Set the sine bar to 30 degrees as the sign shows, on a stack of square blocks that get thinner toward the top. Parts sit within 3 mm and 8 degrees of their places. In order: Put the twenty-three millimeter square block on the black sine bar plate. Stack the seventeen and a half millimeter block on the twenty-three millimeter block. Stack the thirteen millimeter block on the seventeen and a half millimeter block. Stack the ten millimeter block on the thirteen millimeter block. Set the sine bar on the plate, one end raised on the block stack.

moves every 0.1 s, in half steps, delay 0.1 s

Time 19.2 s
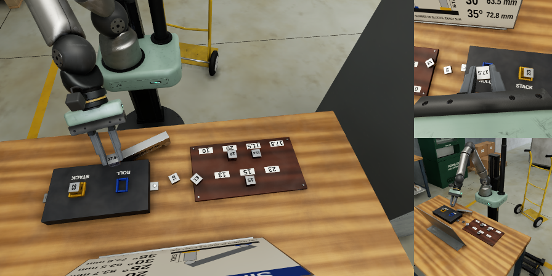C557 R446626316519577439404500471023e401530419

R403518500494520501500
R414522500496514501500
R440520500
R466516498
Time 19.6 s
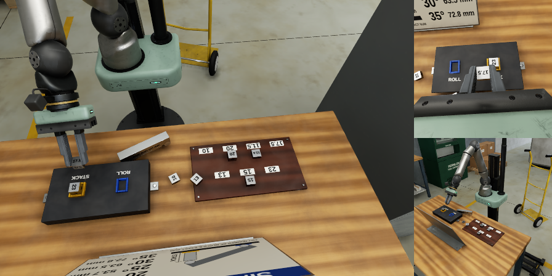C557 R425631316510574433401500486023e411527423

R482510498
hold
hold
hold
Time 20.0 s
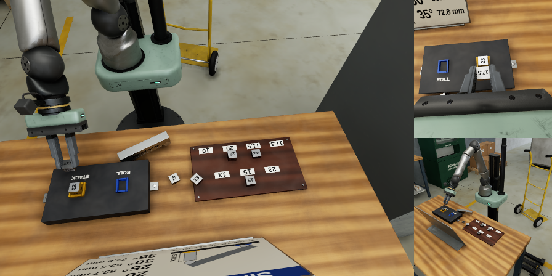C557 R420633316509574433401500487023e413527421

R500504490
R502510476
R505516460
R507520454500502500500
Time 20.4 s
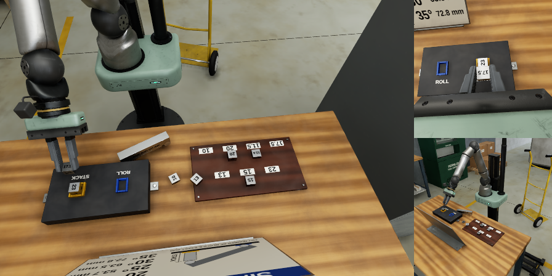C557 R420634314509574433401500487023e413528418

R504524466
R502522484
R499516494
R499512498500500500525
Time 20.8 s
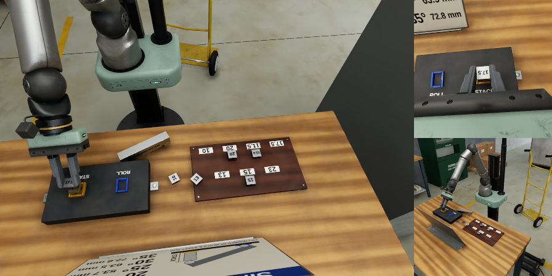C557 R421639306508574433401500488023e417531409

R500506500
hold
hold
hold
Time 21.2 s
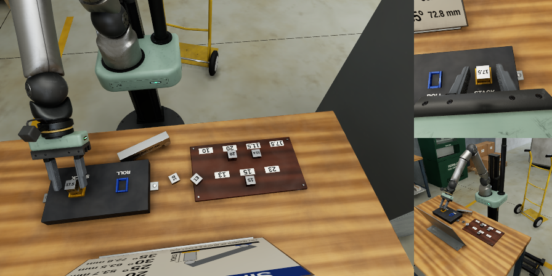C557 R421641306508574433401500488048e418532408

hold
R499486506
R501472513
R510466511500498500500
R525468500502496500500
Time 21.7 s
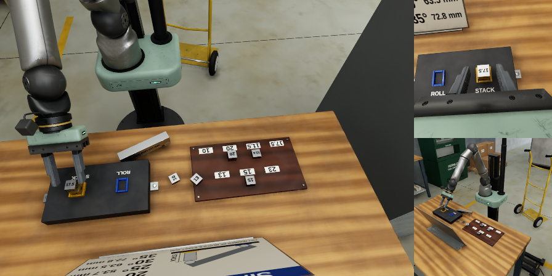C557 R421637308508574433401500488048e416530411

R550476481502490500500
R576492467504482501500
R599506466506474501500
R606512478508468502500
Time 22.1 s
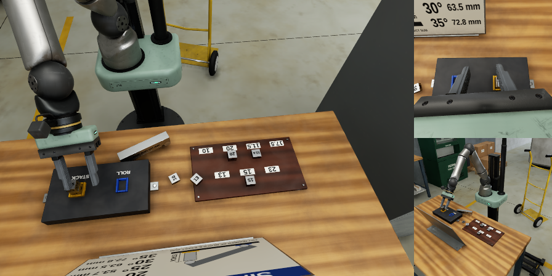C557 R434633303514576436402500478048e405532410

R607516507508464502500
R602518537508464502500
R599516558508464502500
R596518564507464504500
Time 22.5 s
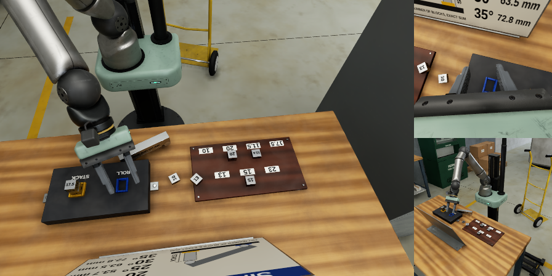C557 R458636307528580447412500453048e398539400

R597520560507464504500
R603520551507464504500e510526459
R598522536505472503500e529524454
R593526524503480503500e542522452
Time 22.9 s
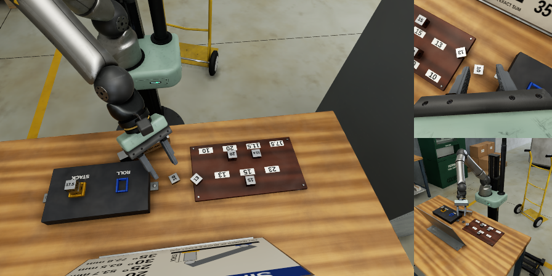C557 R479641319538583460427500431048e398543393

R566526507503488503500e540520462
R537522499e528514476
R517512496e515508489
Re505502497
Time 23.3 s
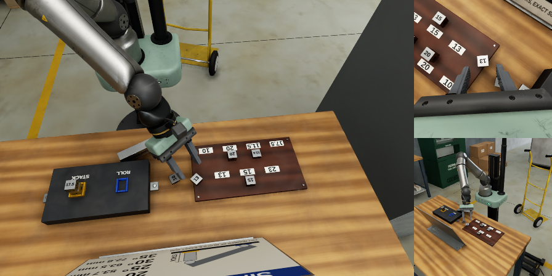C557 R492646321539585464433500426048e406547385

hold
hold
R498492500
R494484499
R494488499
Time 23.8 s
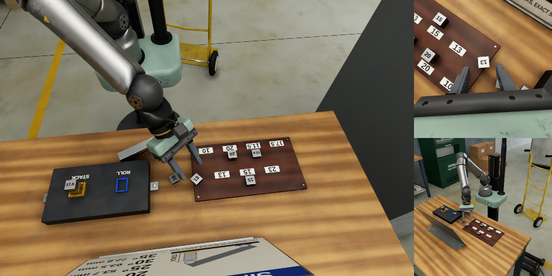C557 R492645320539585464433500426048e406547385

hold
R505506497498498500500
R508514494
R507512496
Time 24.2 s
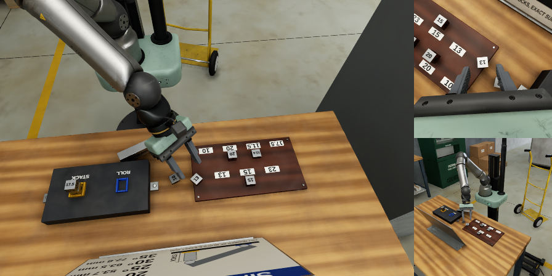C557 R492644320540584464433500426048e405547385

hold
hold
R505506495
R508516492
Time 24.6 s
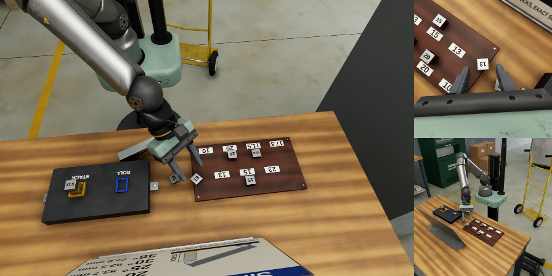C557 R493646319540584464433500426048e407548384

R513524489
R513524487
R512520491
R508514494
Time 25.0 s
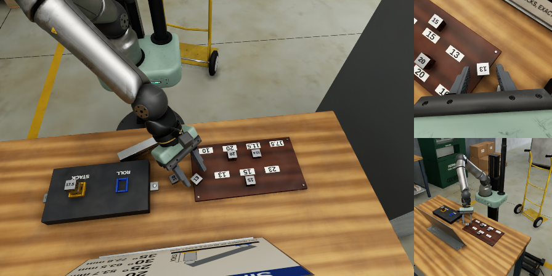C557 R495650317540584464433500425048e410551381

R503506497
hold
hold
R500500500502500500460
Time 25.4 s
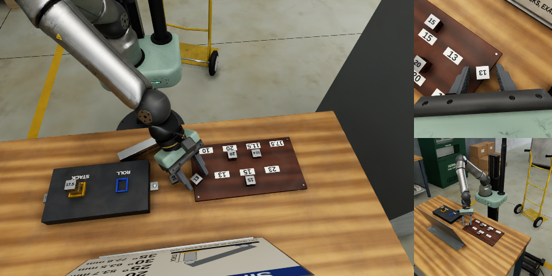C557 R496652316540584464433500426048e411552379

R502500500502500500460
R500500500500500500466
R500500500
hold
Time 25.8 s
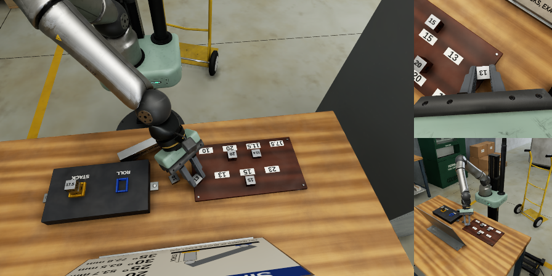C557 R496652316540585464433500426023e411552379

hold
R500486500
R498470500
R486454499500502500500
R469444499500506500500
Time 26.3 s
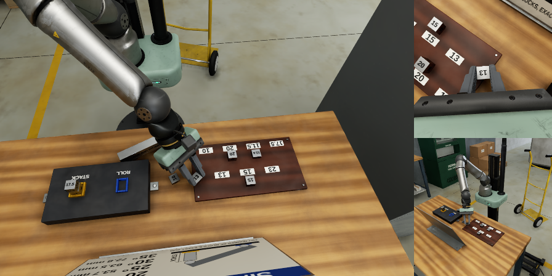C557 R496648316540585464433500426023e408550381

R440448500500514500500
R413460502500522500500
R397470500500530500500
R391476501500534500500
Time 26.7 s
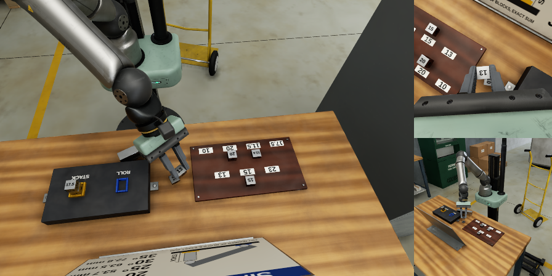C557 R484638316536584460426500433023e402544390

R389480500500536500500
R389480500500536500500
R391480501500534500500
R391478501502534500500
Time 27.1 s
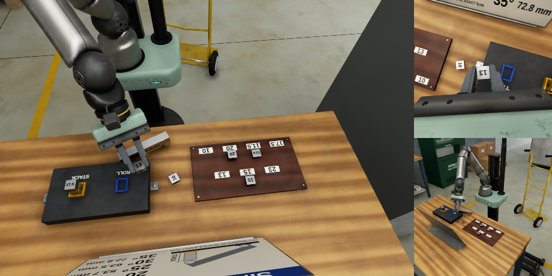C557 R459633316524584452411500455023e399536406

R391478501502534500500
R391482501500532500500
R397486502500526500500
R409492501500518502500
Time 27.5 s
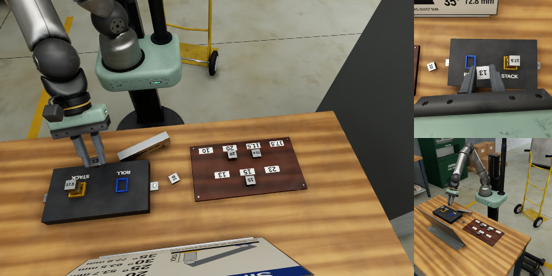C557 R435629316512584448402501479023e397531417

R438502500
R467510500500502500500
R485508501
hold
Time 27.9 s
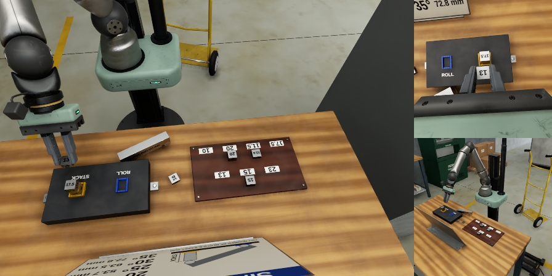C557 R420629317507584447401501488023e393531421

hold
R501504488
R504508474
R506516458
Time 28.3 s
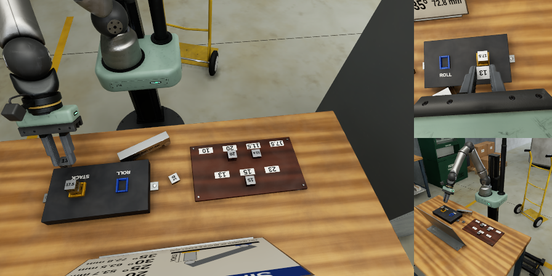C557 R420629316507584447401500487023e393532420

R507522454
R506526466
R504522484
R499516494
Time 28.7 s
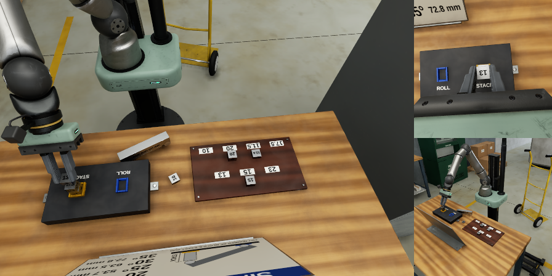C557 R421635307507585447401500487023e392536409

R499512498500500502525
R500506500
R500502500
hold
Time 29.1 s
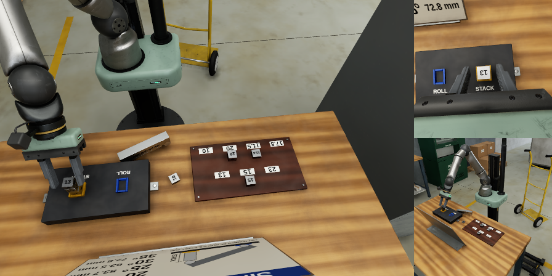C557 R421637306506584447401500487048e393536408

hold
hold
R501486504
R502472511
R509462512
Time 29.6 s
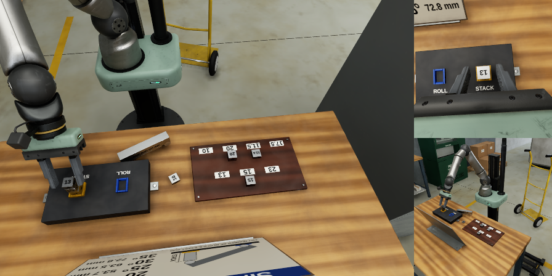C557 R421636307507584447401500487048e393536409

R524462510500498500500
R553480502500492500500
R579502496500486500500
R600520495500482500500
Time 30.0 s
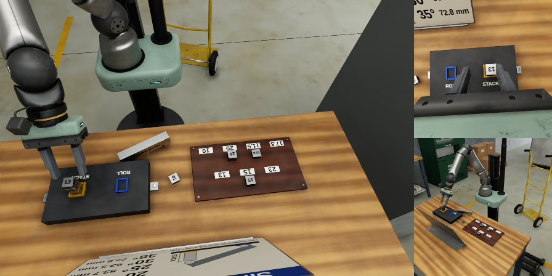C557 R427629309508584447401500485048e394534412

R606528503500478498500
R607532515502476499500
R604532529502476500500
R600532544500476500500
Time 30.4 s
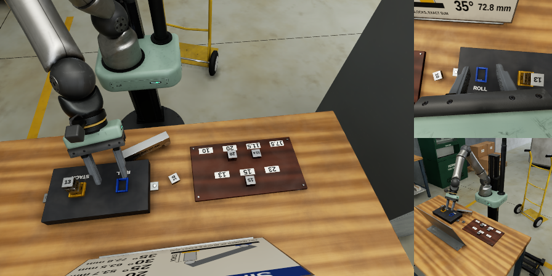C557 R450634309517585450405500469048e400536404

R595534551500478500500
R583538550500482500500
R572542544500486500500
R547538526500492500500
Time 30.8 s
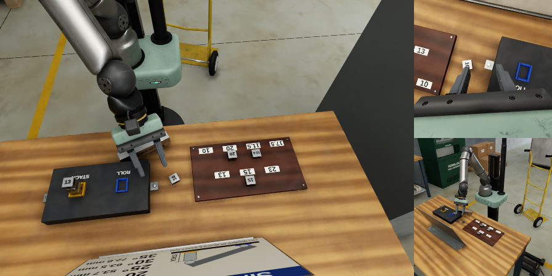C557 R473643321525585453412500453048e413536399

R525530506
R507516497
R502504499
hold
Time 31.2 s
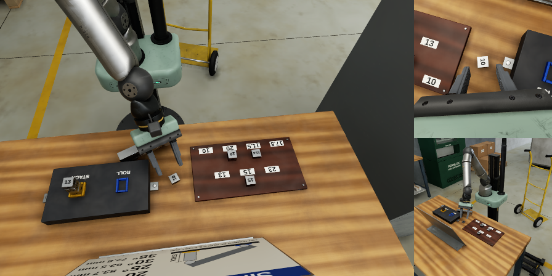C557 R478649323526585454413500451048e417537397

hold
R502506492
R508514485500498500500
R511520480
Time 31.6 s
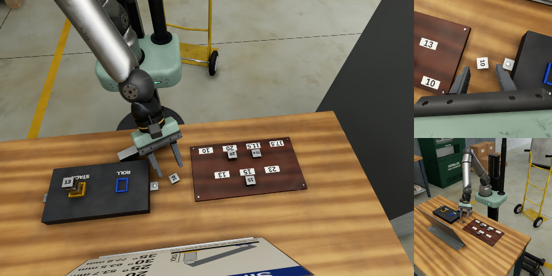C557 R478650321526585454413500451048e417538396

R511522480
R510518484
R507514489
hold
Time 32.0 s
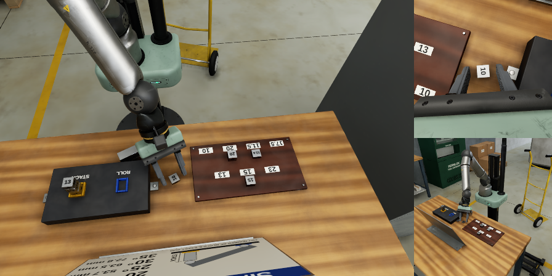C557 R481654318526585454413500450048e419541391

hold
hold
R500500500500500500460
R500500500500500500460
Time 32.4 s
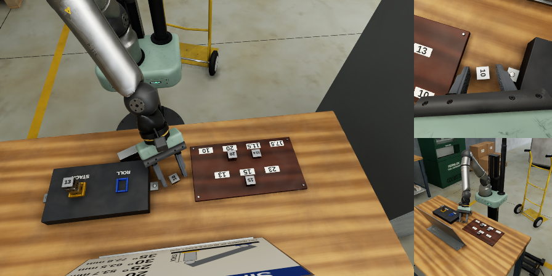C557 R481654317526585454413500450048e420542390

R500500500500500500460
R500502500500500500490
R500502500500500500490
R500502500500500500490
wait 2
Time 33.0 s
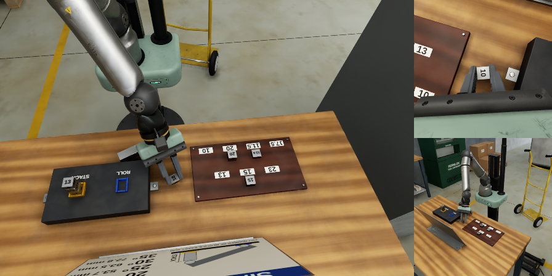C557 R481654317526585454413500450023e420541390

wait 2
R500486500
R498470500
R487448493
R473436485500504500500
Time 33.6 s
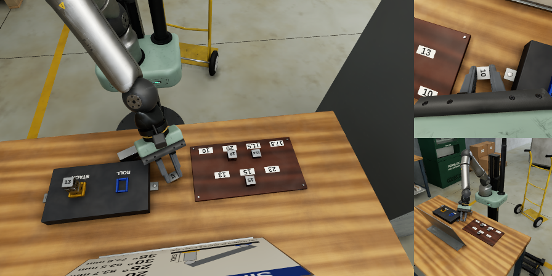C557 R480650317526585454413500450023e418541392

R445440473500512498500
R422450463500518500500
R404458465500520500500
R397462476500522500500
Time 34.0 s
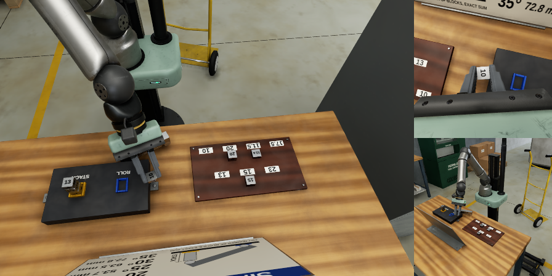C557 R467637311522585452409500459023e407538397

R392466489500524500500
R393466501500522500500
R394466514500522500500
R396470525500522500500
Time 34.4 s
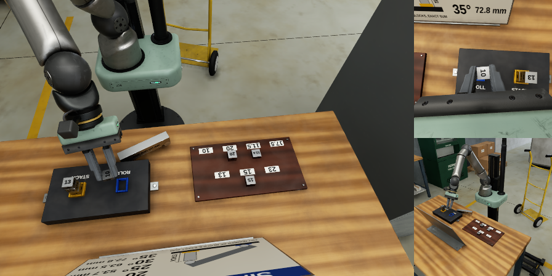C557 R440629310512585448402501478023e398534410

R402476530500518500500
R415484529500512500500
R442498521
R468508513
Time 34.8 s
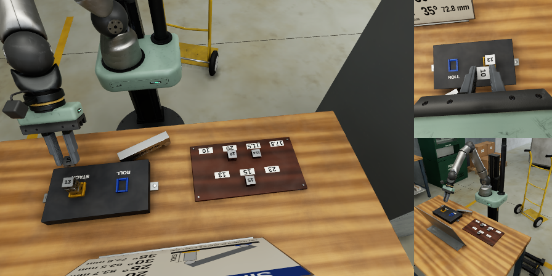C557 R423625315507585447401501487023e395531421

R486508505
R496502501501502502500
R500500500
R502500500500500500500
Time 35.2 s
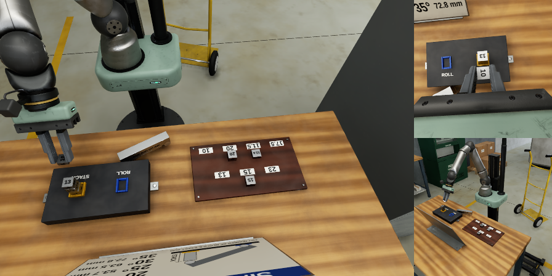C557 R420626316506585448401500488023e394530422

hold
hold
R501504488
R502508474
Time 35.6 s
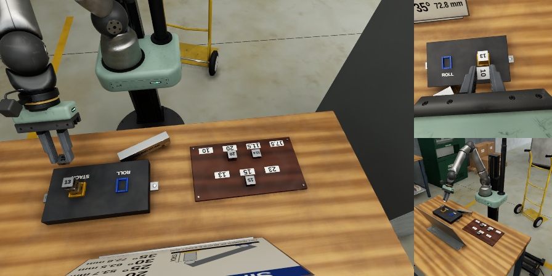C557 R420626316507585448401500488023e394530422

R506516458
R507522454
R504524464
R502522482
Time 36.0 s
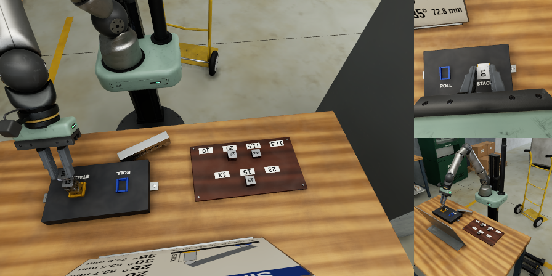C557 R421630308507585448401500488023e392534413

R501518494
R500514498500500500525
hold
hold
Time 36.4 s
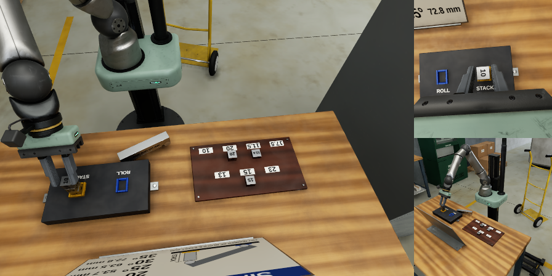C557 R421634306507585448401500488045e392536409

hold
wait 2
R499488504
R500476510
R505464515500502500500
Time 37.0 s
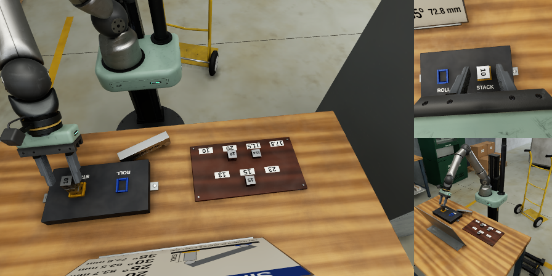C557 R421631307507585448401500488048e392535411

R514460518502506500500
R531474518502514500500
R546492515504522501500
R552506514506528499500
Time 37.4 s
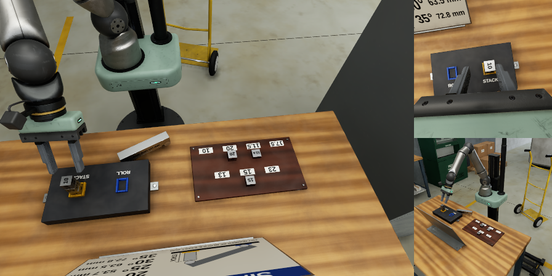C557 R426626311502586448400500496048e397532416

R548512513506534499500
R545514517506536499500
R544514521504536499500
R542514524504534499500
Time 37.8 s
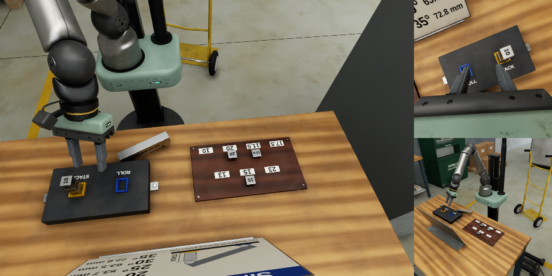C557 R437628314490588453402500521048e408531413

R541514526506534499500
R538514530507536497500
R537514533507536497500
R535512535507534497500
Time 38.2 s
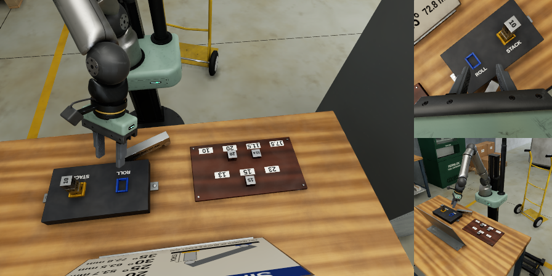C557 R446631320480590461412500547048e415531409

R534512537505534495500
R532512540505534495500
R530514540505534497500
R531514542505536497500
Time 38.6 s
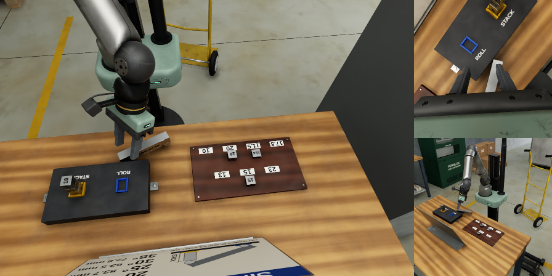C557 R453634329474592471427500568048e420532406

R530516546505534495500
R531520551503530495500
R531526551503524497500e510504492
R520528536502514499500
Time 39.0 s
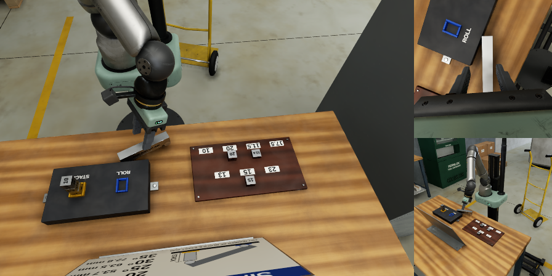C557 R460638340471594480446501584048e424533405

R507524516
R501514506
R500504502500500498500
hold
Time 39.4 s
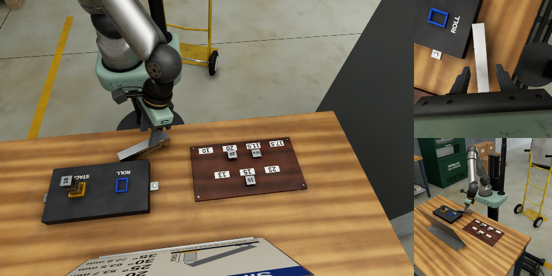C557 R462642343470594482449500586048e425534403

hold
R504490499500500500493
R506482499500500500490
R504486499
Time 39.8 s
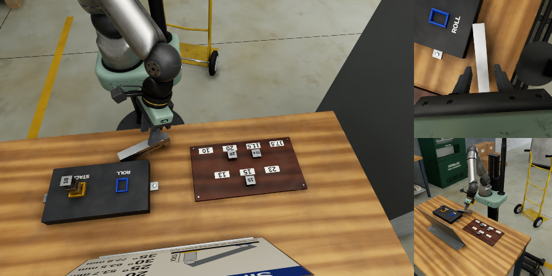C557 R462641343471594482449500586038e425534403

R501496496
R497508495
R493518496
R495514497500498500500
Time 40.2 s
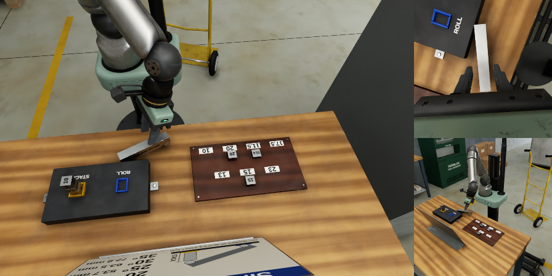C557 R462641342471594482449500586038e425534403

R498504500
hold
hold
R497512497
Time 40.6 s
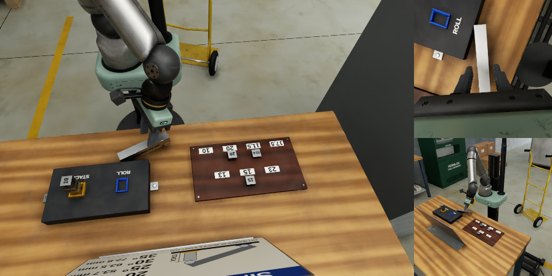C557 R461642342471594482449500586038e424534403

R491524494
R486536490
R482540490
R485530492
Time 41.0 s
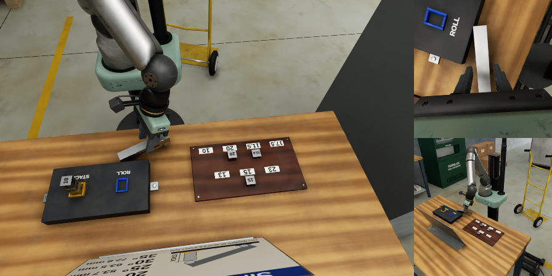C557 R459648341471594482449500586038e424536400

R493516496
R496508499
R499506498
R499504498
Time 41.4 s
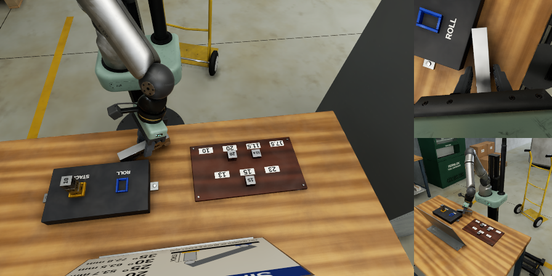C557 R457652340471594482449500586038e424537397

hold
hold
R500500502500500502462
hold
